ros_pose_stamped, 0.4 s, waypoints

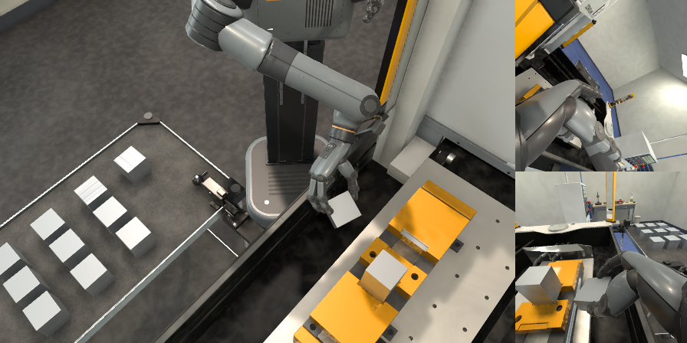R 598 59 1098, 57 28 -78, 43 -90 0, 54, tips 18 12 124, 26 79 125, 6 85 125, -14 43 57. L 336 66 1457, 85 -52 6, -52 -82 21, 96, tips 17 13 122, 29 -106 123, 6 -107 125, -18 -107 121. Camera 1063 -92 1987, -53 -3 -85, 2 100 -5
right_pose: {position: {x: 0.5984, y: 0.0591, z: 1.0979}, orientation: {x: -0.919, y: -0.210, z: -0.325, w: 0.076}}
right_gripper: {position: 0.0535}
right_thumb: {thumb_x: 0.0179, thumb_y: 0.0118, thumb_z: 0.1238}
right_index: {index_x: 0.0264, index_y: 0.0788, index_z: 0.1249}
right_middle: {middle_x: 0.0056, middle_y: 0.0849, middle_z: 0.1249}
right_ring: {ring_x: -0.0136, ring_y: 0.0431, ring_z: 0.0565}
left_pose: {position: {x: 0.3356, y: 0.0655, z: 1.4566}, orientation: {x: 0.677, y: -0.115, z: 0.673, w: 0.273}}
left_gripper: {position: 0.0960}
left_thumb: {thumb_x: 0.0168, thumb_y: 0.0126, thumb_z: 0.1220}
left_index: {index_x: 0.0291, index_y: -0.1059, index_z: 0.1235}
left_middle: {middle_x: 0.0056, middle_y: -0.1069, middle_z: 0.1246}
left_ring: {ring_x: -0.0180, ring_y: -0.1070, ring_z: 0.1210}

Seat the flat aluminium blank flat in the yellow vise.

right_pose: {position: {x: 0.6437, y: 0.1519, z: 1.0877}, orientation: {x: -0.889, y: -0.312, z: -0.316, w: 0.113}}
right_gripper: {position: 0.0386}
right_thumb: {thumb_x: 0.0210, thumb_y: 0.0418, thumb_z: 0.1177}
right_index: {index_x: 0.0254, index_y: 0.0682, index_z: 0.1235}
right_middle: {middle_x: 0.0056, middle_y: 0.0650, middle_z: 0.1206}
right_ring: {ring_x: -0.0135, ring_y: 0.0432, ring_z: 0.0566}
left_pose: {position: {x: 0.3351, y: 0.0654, z: 1.4567}, orientation: {x: 0.677, y: -0.116, z: 0.673, w: 0.273}}
